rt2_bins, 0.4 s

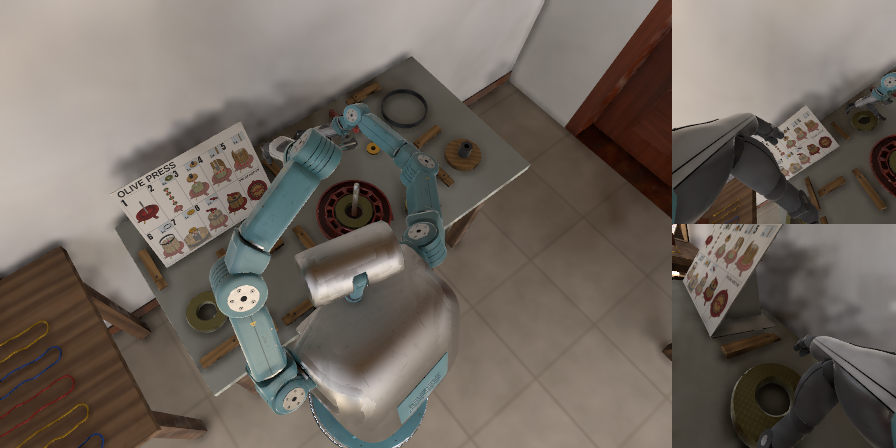R 648 -346 781, -14 40 -91, 92 38 3, 96, tips 15 -36 107, 21 129 107, 4 130 108. L 405 -63 1262, 0 0 -100, -100 0 0, 96, tips 15 12 123, 21 -106 124, 4 -106 125. Base. Camera -36 246 2107, 30 -31 -90, -70 -71 1

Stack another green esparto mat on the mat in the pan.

0 128 128 111 128 128 127 0 128 128 128 128 128 128 128 128 128 128 128 128 128 128 128 0 128 128 128 128 128 128 128 128 128 128 128 128
